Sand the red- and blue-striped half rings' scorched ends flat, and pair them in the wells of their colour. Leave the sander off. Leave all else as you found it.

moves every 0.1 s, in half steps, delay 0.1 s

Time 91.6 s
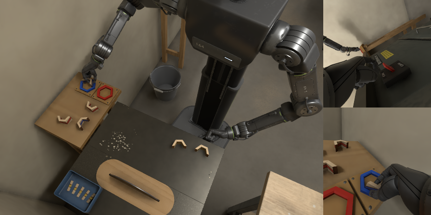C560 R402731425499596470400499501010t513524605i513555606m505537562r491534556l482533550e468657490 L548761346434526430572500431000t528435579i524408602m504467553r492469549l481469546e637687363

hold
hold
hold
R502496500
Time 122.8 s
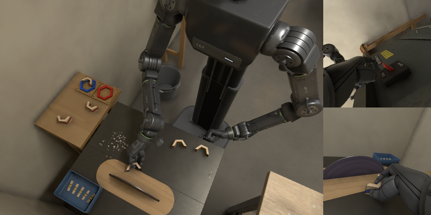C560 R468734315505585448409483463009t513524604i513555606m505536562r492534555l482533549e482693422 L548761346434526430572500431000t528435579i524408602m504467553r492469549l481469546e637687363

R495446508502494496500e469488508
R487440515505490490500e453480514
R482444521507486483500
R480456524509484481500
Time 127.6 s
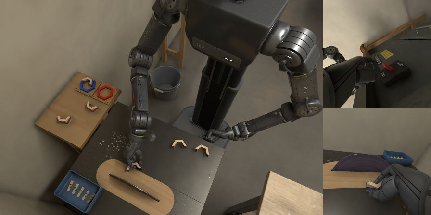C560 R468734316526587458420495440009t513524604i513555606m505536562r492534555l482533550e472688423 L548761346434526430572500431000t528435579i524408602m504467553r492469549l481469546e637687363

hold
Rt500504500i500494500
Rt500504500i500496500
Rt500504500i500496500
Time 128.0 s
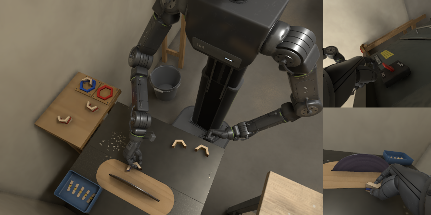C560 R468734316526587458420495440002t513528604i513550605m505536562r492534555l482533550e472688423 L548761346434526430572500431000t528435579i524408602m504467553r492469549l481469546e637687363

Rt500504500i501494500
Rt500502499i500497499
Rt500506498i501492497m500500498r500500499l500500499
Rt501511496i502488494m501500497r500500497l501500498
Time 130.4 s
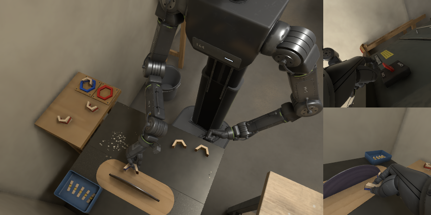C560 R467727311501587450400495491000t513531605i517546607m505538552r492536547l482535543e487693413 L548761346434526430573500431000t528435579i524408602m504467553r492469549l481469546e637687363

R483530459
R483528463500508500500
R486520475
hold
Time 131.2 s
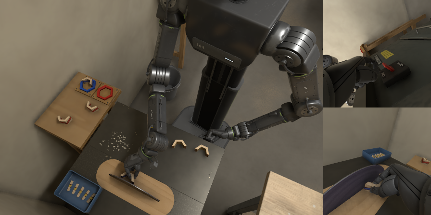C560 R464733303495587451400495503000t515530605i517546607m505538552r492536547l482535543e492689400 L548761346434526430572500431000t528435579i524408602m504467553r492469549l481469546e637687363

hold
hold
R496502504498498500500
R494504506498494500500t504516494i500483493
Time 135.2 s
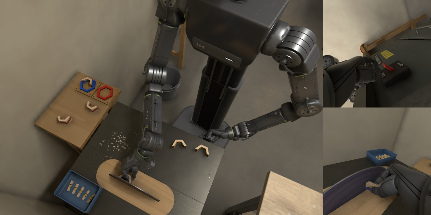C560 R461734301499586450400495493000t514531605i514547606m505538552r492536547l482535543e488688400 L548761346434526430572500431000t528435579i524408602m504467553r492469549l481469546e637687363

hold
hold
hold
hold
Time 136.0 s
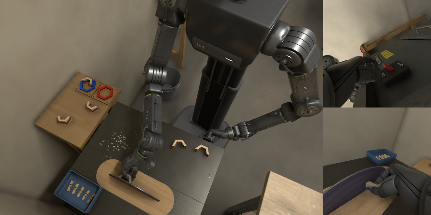C560 R461734301499586450400495493000t514531605i514547606m505538552r492536547l482535543e488688400 L548761346434526430572500431000t528435579i524408602m504467553r492469549l481469546e637687363

hold
hold
hold
R500502500
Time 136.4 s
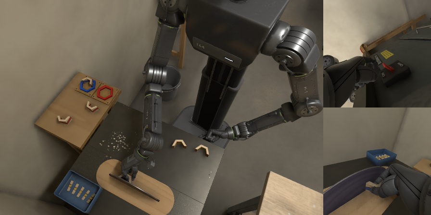C560 R461734301499586449400495493000t514531605i514547606m505538552r492536547l482535543e488688400 L548761346434526430572500431000t528435579i524408602m504467553r492469549l481469546e637687363

hold
hold
Rt499515494i502483493
hold
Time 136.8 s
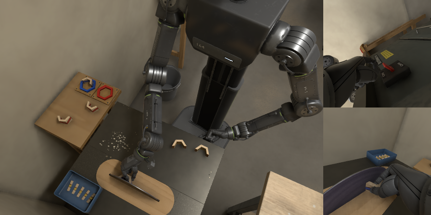C560 R461734301499586449400495493000t514531605i514547606m505538552r492536547l482535543e488688400 L548761346434526430572500431000t528435579i524408602m504467553r492469549l481469546e637687363

hold
hold
hold
hold
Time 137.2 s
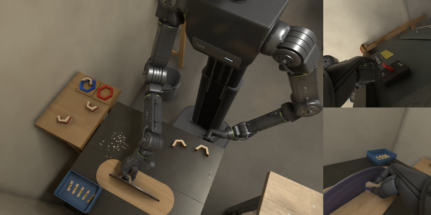C560 R461734301499586450400495493000t514531605i516546606m505538552r492536547l482535543e488687400 L548761346434526430572500431000t528435579i524408602m504467553r492469549l481469546e637687363

hold
hold
hold
hold
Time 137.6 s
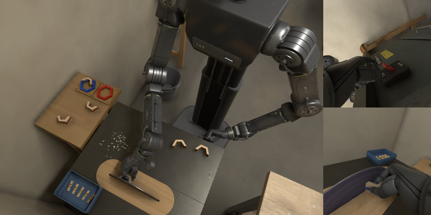C560 R461734301499586450400495493000t514531605i516546606m505538552r492536547l482535543e488687400 L548761346434526430572500431000t528435579i524408602m504467553r492469549l481469546e637687363

Rt500515495
hold
hold
hold
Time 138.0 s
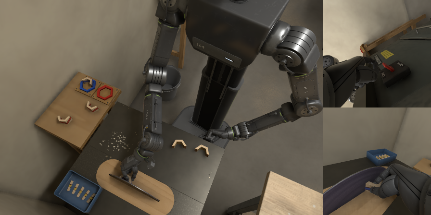C560 R461734301499586450400495493000t514530605i516546606m505538552r492536547l482535543e488687400 L548761346434526430572500431000t528435579i524408602m504467553r492469549l481469546e637687363

R500502500
hold
hold
hold
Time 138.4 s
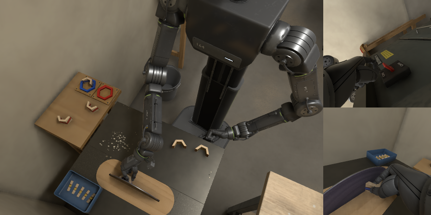C560 R461734301499586450400495493000t514530605i516546606m505538552r492536547l482535543e488687400 L548761346434526430572500431000t528435579i524408602m504467553r492469549l481469546e637687363

hold
hold
hold
Rt501516495
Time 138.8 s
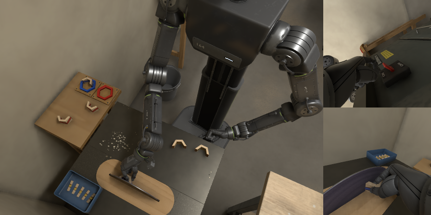C560 R461734301499586450400495493000t514530605i516546606m505538552r492536547l482535543e488687400 L548761346434526430572500431000t528435579i524408602m504467553r492469549l481469546e637687363

hold
hold
hold
hold
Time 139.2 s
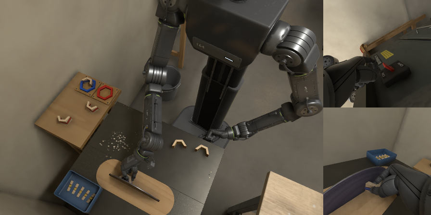C560 R461734301499586450400495493000t515530605i516546606m505538552r492536547l482535543e488687400 L548761346434526430572500431000t528435579i524408602m504467553r492469549l481469546e637687363

hold
hold
hold
hold
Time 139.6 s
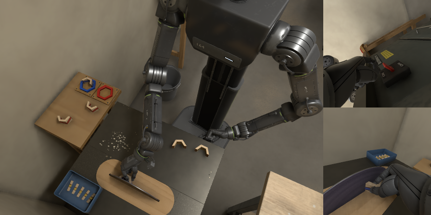C560 R461734301499586450400495493000t515530605i516546606m505538552r492536547l482535543e488687400 L548761346434526430572500431000t528435579i524408602m504467553r492469549l481469546e637687363

R500504502
R502502506500502500500
R507498510500504500500
R509494515500508500500
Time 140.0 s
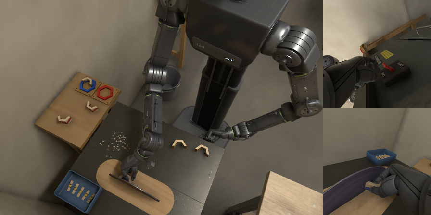C560 R461734301499586449400495494000t515531605i516546606m505538552r492536547l482535543e489688400 L548761346434526430572500431000t528435579i524408602m504467553r492469549l481469546e637687363

R512492521500508500500
R512490525500508500500t502516494
R512488527500502500500
R512490527
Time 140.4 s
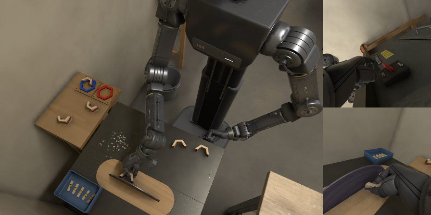C560 R463733304497586450400495498000t514531605i516546606m505538552r492536547l482535543e490689402 L548761346434526430572500431000t528435579i524408602m504467553r492469549l481469546e637687363

R510494519500498500500
R505496512500498500500
hold
hold
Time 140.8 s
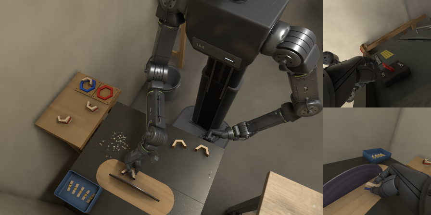C560 R464732307497586450400495497000t514531605i516546606m505538552r492536547l482535543e490691405 L548761346434526430572500431000t528435579i524408602m504467553r492469549l481469546e637687363

hold
hold
hold
Rt504516494
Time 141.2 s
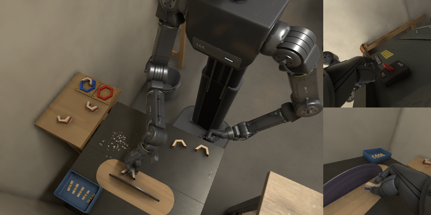C560 R464732307497586450400495497000t514531605i516546606m505538552r492536547l482535543e490691406 L548761346434526430572500431000t528435579i524408602m504467553r492469549l481469546e637687363

hold
hold
hold
hold
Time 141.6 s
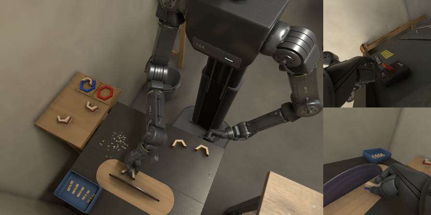C560 R464732307497586450400495497000t515531605i516546606m505538552r492536547l482535543e490691406 L548761346434526430572500431000t528435579i524408602m504467553r492469549l481469546e637687363

hold
hold
hold
hold
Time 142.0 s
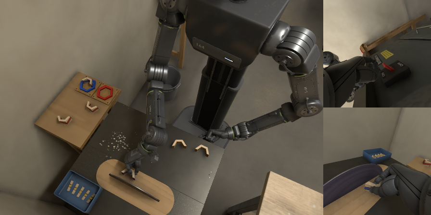C560 R464732307497586450400495497000t515531605i516546606m505538552r492536547l482535543e490691406 L548761346434526430572500431000t528435579i524408602m504467553r492469549l481469546e637687363

hold
hold
hold
hold
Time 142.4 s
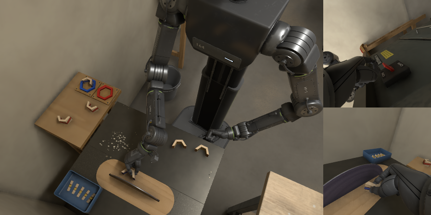C560 R464732307497586450400495497000t515531605i516546606m505538552r492536547l482535543e490691406 L548761346434526430572500431000t528435579i524408602m504467553r492469549l481469546e637687363

hold
hold
hold
hold
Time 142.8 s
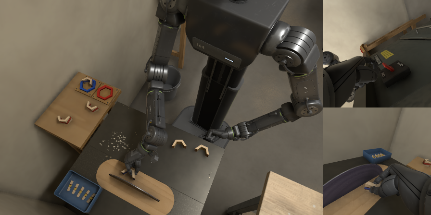C560 R464732307497586450400495497000t515531605i516546606m505538552r492536547l482535543e490691406 L548761346434526430572500431000t528435579i524408602m504467553r492469549l481469546e637687363

hold
hold
hold
hold
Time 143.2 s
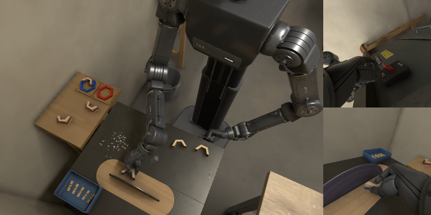C560 R464732307497586450400495497000t515531605i516546606m505538552r492536547l482535543e490691406 L548761346434526430572500431000t528435579i524408602m504467553r492469549l481469546e637687363

hold
R510494519
R517486539
R521470563500498500500e491520561
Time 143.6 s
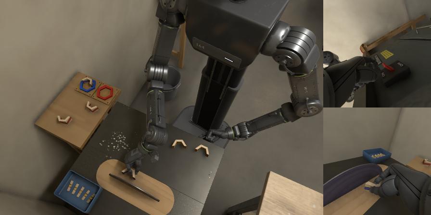C560 R465732308497586450400495497000t515531605i516546606m505538552r492536547l482535543e490691406 L548761346434526430572500431000t528435579i524408602m504467553r492469549l481469546e637687363

R520456579500494500500
R506462600500484500500
R493476615500474500500
R483490624500470500500
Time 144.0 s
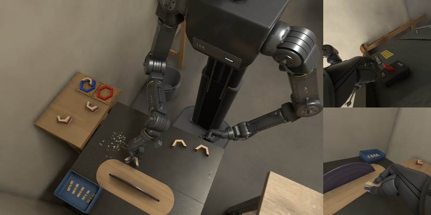C560 R468726321500586450400495492000t515531605i516546606m505538552r492536547l482535543e488694418 L549761346433526430572500431000t528435579i524408602m504467553r492469549l481469546e637687363

R481500620500468500500e438482639
R486516599500474500500
R490534573500480500500
R495544542500488500500
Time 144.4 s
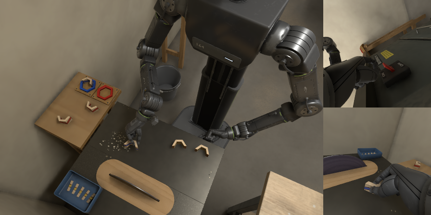C560 R465727339508586450403495476000t516531605i516546606m505538552r492536547l482535543e479693440 L548761346434526430572500431000t528435579i524408602m504467553r492469549l481469546e637687363

R498544520
R499532508
hold
hold
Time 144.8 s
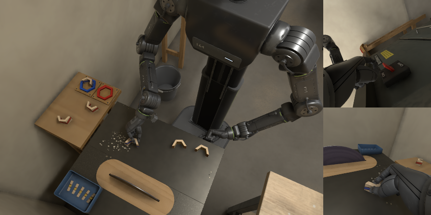C560 R465733343510586451404495472000t516531605i516546606m505538552r492536547l482535543e478692447 L548761346434526430572500431000t528435579i524408602m504467553r492469549l481469546e637687363

hold
hold
hold
hold
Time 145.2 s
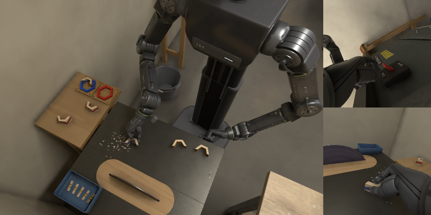C560 R465734343510586451404495472000t516531605i516546606m505538552r492536547l482535543e479692447 L548761346434526430572500431000t528435579i524408602m504467553r492469549l481469546e637687363

hold
Rt502509497i500490496
Rt500501500i500499500
Rt500499500i500501500
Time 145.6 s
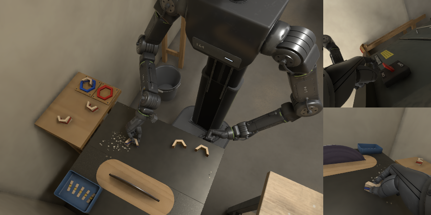C560 R465734343510586451404495472000t516530605i517547606m505538552r492536547l482535543e479692447 L548761346434526430572500431000t528435579i524408602m504467553r492469549l481469546e637687363

Rt500498500i500501500
Ri500501499
Rt500498500i500504500
Rt499494499i499513499m500499503r500499502l500500501
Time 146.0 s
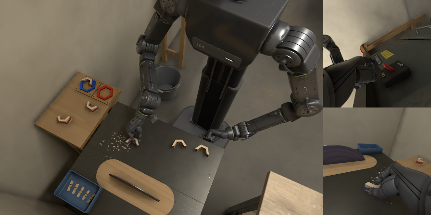C560 R465734343510586451404495472003t515527606i517546607m505538552r492536547l482535543e479692447 L548761346434526430572500431000t528435579i524408602m504467553r492469549l481469546e637687363

Rt498494499i498514498m500498506r500499503l500498504
Rt498497499i497508497m500498506r500497504l500499503
Rt498500500i497501499m500499506r500499505l501498504
Rt499502500m500500504l501499503
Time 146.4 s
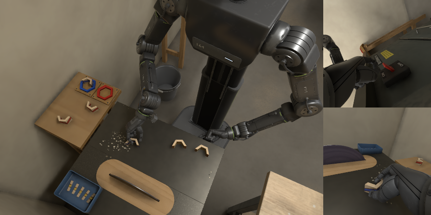C560 R465734343510586451404495472012t513522605i514558605m505536558r492534551l481534546e479692447 L548761346434526430572500431000t528435579i524408602m504467553r492469549l481469546e637687363

Ri499497501m500501503
Rm500500502r500500502
Rm500500501l500500502
Rm500500501
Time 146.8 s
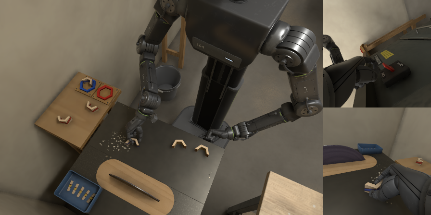C560 R465734343510586451404495472009t513524605i513555606m505536562r492534554l482533549e479692447 L548761346434526430572500431000t528435579i524408602m504467553r492469549l481469546e637687363

Rr500500501l500500501
hold
R500484502500498500500
R500464502502494500500
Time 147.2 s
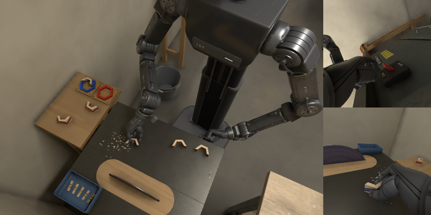C560 R465734343510586451404495472009t513524605i513555606m505536562r492534555l482533550e479692447 L548761346434526430572500431000t528435579i524408602m504467553r492469549l481469546e637687363

R500454500506480502500
R498458500512460505500e432464503
R498470500517444509500e416450502
R496478500519434513500e412442499
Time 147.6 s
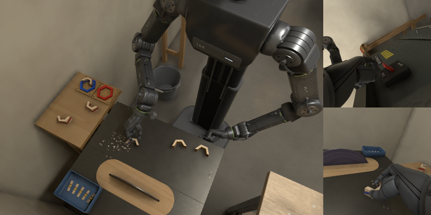C560 R465727343515589456409495459009t513524605i513555606m505536562r492534555l482533550e474690447 L548761346434526430572500431000t528435579i524408602m504467553r492469549l481469546e637687363

R496484500517432515500e417438494
R498488500517430515500
R498492500515432517500
R500492500513432517500
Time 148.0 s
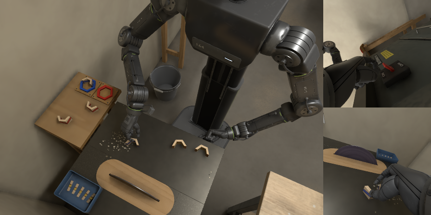C560 R465725343521594472431494428009t513524605i513555606m505536562r492534555l482533550e460680447 L548761346434526430572500431000t528435579i524408602m504467553r492469549l481469546e637687363

R500494500512432519500
R500494500510430521500
R500494502508430521500
R500494502506432522500
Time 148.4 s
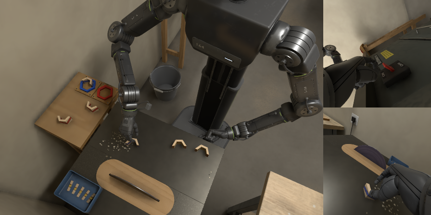C560 R465724343518598487464494407009t513524605i513555606m505536562r492534555l482533550e451671444 L548761346434526430572500431000t528435579i524408602m504467553r492469549l481469546e637687363

R502494502504432522500
R502494502502432522500
R502494502498432522500
R502494504496432522500
